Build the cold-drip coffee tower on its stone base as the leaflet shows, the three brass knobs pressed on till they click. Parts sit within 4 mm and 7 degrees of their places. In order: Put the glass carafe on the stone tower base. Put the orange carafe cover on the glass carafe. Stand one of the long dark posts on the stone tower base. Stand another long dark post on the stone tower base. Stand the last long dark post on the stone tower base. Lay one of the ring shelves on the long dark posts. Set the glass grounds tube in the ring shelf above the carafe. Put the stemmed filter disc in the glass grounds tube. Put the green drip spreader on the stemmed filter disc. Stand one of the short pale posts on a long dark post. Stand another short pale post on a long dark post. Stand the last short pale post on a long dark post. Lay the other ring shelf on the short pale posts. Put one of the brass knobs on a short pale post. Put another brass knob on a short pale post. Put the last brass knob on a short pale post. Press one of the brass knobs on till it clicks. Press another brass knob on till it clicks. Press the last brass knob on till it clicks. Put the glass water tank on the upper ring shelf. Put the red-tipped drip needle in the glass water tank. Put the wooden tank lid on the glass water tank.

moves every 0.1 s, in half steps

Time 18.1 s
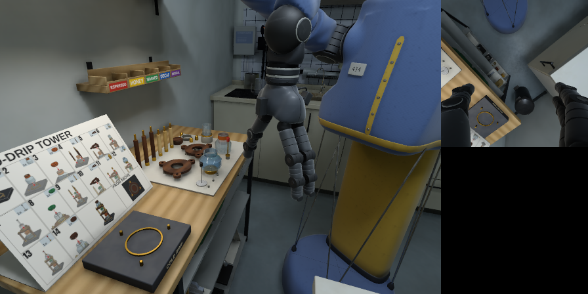C524 R527560361500600500546500411152t500408677i515590678m485590678e500444462

R502498500
R502494500
R504484500e498490498
R504470498e500476496
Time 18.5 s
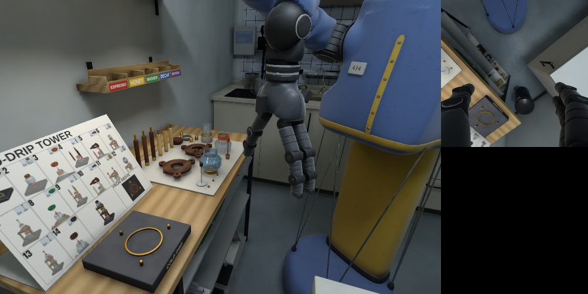C524 R527557361500600499546500411152t500408677i515590678m485590678e500443462

R504458498e500464498
R504450498e500460500
R502444500e500456500
R502450500e498460500
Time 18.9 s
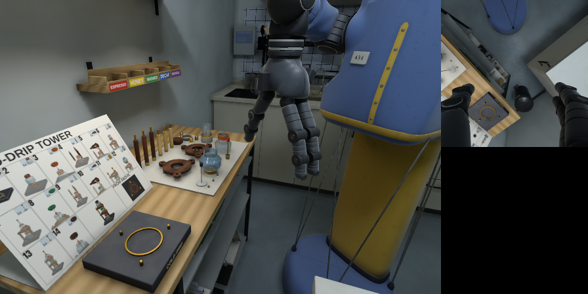C524 R527547361500600499546500411152t500408677i515590678m485590678e500434463

R502456500e498462498
R504454498e500460498
R504456498e500462498
R504460498e498466498
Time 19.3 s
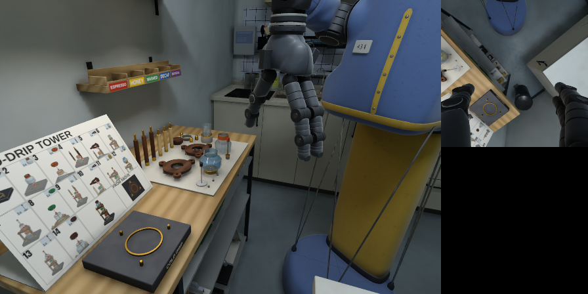C524 R527539361500600499546499411152t500408677i515590678m485590678e501425463

R504462500e498466498
R502460500e498464498
R502456500e498462498
R504452498e498460498
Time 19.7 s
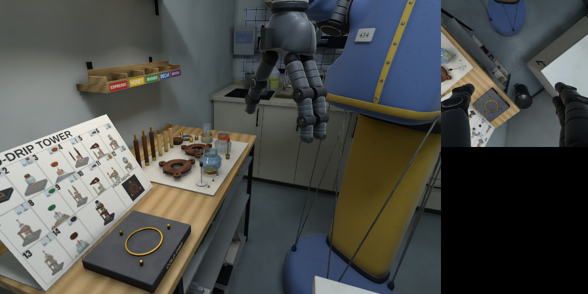C524 R527530361500600499546500411152t500408677i515590678m485590678e500417463

R504452498e498460498
R504458498e498462498
R502468500e496468496
R504482500e498482496
